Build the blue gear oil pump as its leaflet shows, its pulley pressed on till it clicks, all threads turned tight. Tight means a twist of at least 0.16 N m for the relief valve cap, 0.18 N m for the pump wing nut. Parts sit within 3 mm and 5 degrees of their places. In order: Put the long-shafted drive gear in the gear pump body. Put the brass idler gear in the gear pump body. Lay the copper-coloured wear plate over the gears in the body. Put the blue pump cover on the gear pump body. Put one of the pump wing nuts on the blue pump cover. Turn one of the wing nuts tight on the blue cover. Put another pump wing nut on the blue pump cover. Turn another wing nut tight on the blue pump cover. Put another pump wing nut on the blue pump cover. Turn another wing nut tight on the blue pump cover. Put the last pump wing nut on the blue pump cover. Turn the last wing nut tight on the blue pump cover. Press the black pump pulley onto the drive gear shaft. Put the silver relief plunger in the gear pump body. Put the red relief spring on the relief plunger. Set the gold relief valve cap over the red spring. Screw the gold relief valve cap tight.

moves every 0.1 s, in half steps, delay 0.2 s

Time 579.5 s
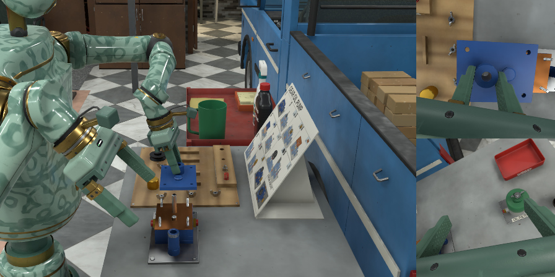C523 R474605430568573500488511401110e396619403 L480656556529596497487500401031e463591628

L494502454
L492502441
L493500437
L494500439499500497500
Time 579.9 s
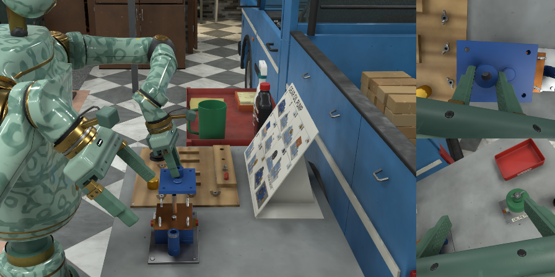C523 R474605430568573500488511401110e396619403 L480657550529596497487500401031e465592623

L494504454
L495504471498502499500
L498502487
hold
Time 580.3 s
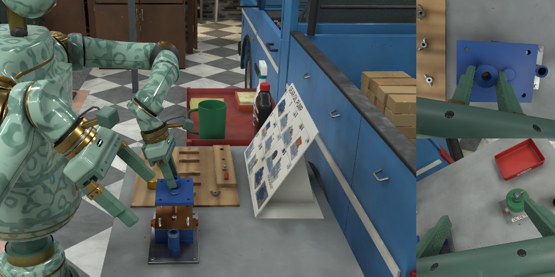C523 R474605430568573500488511401110e396619403 L479658538530595497487501401031e469593610

hold
hold
L497500501
L497504501
L499506502
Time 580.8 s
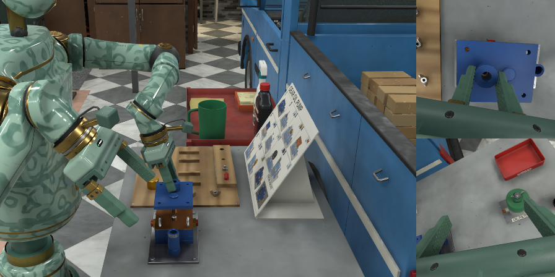C523 R474605430568573500488511401110e396619403 L479659536529596496486500401031e469594609

L500508500
L500508500
L498508499
L497508501
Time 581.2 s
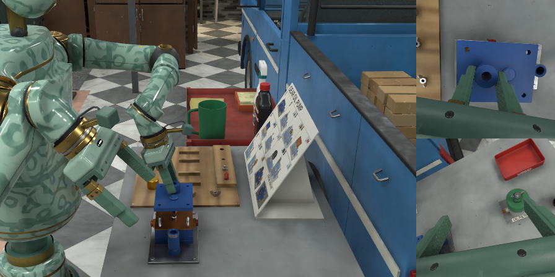C523 R474605430568573500488511401110e396619403 L479660536529596496486500401031e469595609

L497508501
L500508500
L500508500
L498508499
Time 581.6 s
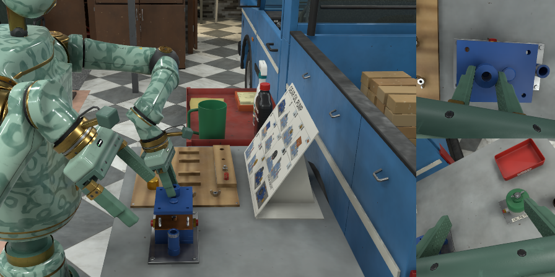C523 R474605430568573500488511401110e396619403 L479663536529596496487500401031e468596609

L498508499
L498510499
L499510502
L499508502e499498497
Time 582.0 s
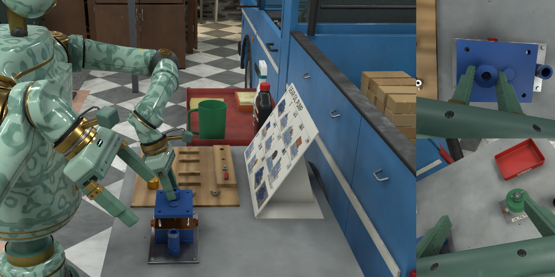C523 R474605430568573500488511401110e396619403 L479665536529596496487500401031e468598608

L500508500e502492494
L500508500e502492494
L498508499e502494494
L498506499e501496496
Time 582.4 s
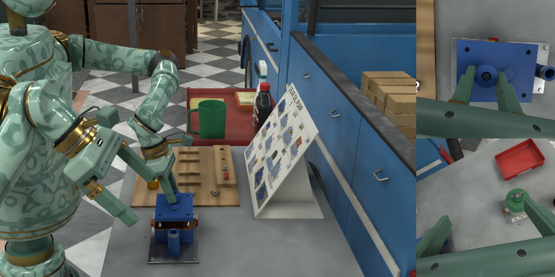C523 R474605430568573500488511401110e396619403 L479668536529595496487500401031e468598608

L497508501e501502498
L500508500
L500508500
L500508500
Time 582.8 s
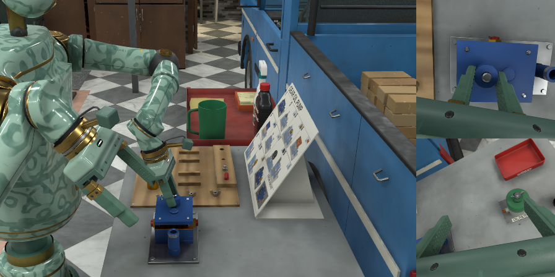C523 R474605430568573500488511401110e396619403 L479670536529596496487500401031e468598607

L499508502
L499506502
hold
L498500499
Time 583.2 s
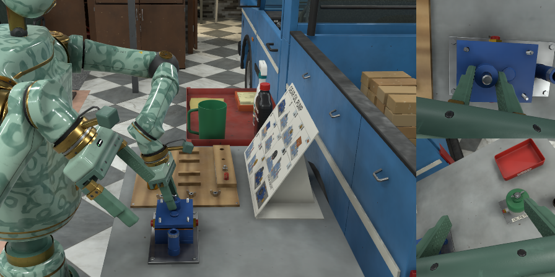C523 R474605430568573500488511401110e396619403 L479672536529596496487500401031e468599607

hold
hold
hold
L500498500
hold
hold
hold
L500500500500500500512
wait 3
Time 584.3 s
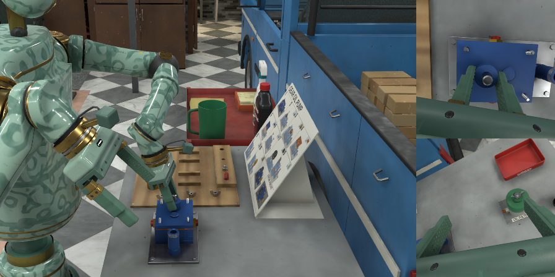C523 R474605430568573500488511401110e396619403 L479673536529595496487500401039e468600607

L497498501
L497488501
L500476500
L499458504506514502500
L494442511511534504497
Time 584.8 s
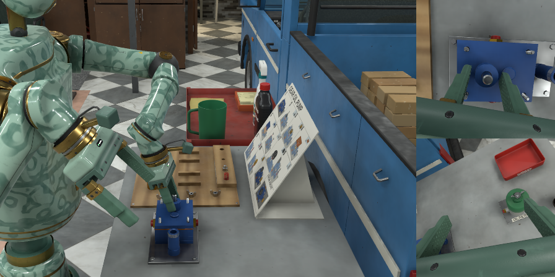C523 R474605430568573500488511401110e396619403 L479672536529595496487500401043e468599607

L486440536517556507500
L478450567520576509500
L472470592522586509500
L468490605522590509497
